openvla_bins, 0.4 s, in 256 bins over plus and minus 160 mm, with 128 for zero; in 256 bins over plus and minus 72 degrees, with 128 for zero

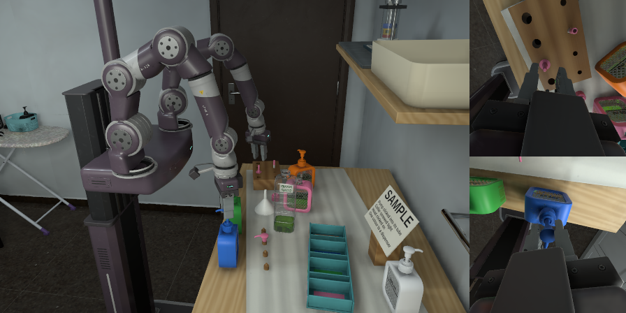R -22 162 1051, 3 92 40, 27 38 -89, 24. L 108 -2 1529, 12 84 53, 85 19 -50, 30. Base. Camera 742, -3 -92 -40

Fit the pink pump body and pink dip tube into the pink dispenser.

127 131 130 128 128 128 0 127 128 128 128 128 128 82 128 128 128
